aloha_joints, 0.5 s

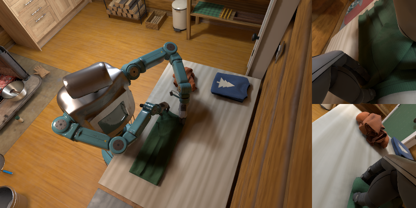R joints 80 -20 -93 82 59 -56 17, 300 271 18, 0 0 -100, 3 100 0, 15, tips 15 29 125, 21 59 126, 4 60 125. L joints 45 84 -52 119 91 -41 -25, 430 313 17, 2 -1 -100, -62 78 -2, 19, tips 15 -28 124, 21 -63 126, 4 -62 125. Torso joints 220. Base. Camera 861 -192 1223, -45 33 -83, 72 69 -11
[0.781, 1.466, -0.902, 2.082, 1.593, -0.707, -0.432, 0.20, 0.015, -0.028, 0.124, 0.021, -0.063, 0.126, 0.004, -0.062, 0.125, 1.397, -0.349, -1.624, 1.434, 1.033, -0.977, 0.297, 0.16, 0.015, 0.029, 0.125, 0.021, 0.059, 0.126, 0.004, 0.060, 0.125, 0.220, 0.000, 0.000, 0.000]

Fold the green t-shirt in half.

[0.779, 1.466, -0.906, 2.077, 1.591, -0.713, -0.435, 0.00, 0.015, -0.037, 0.125, 0.021, -0.051, 0.125, 0.004, -0.053, 0.125, 1.392, -0.349, -1.628, 1.429, 1.030, -0.970, 0.294, 0.00, 0.015, 0.036, 0.125, 0.021, 0.047, 0.125, 0.004, 0.050, 0.126, 0.220, 0.000, 0.000, 0.000]
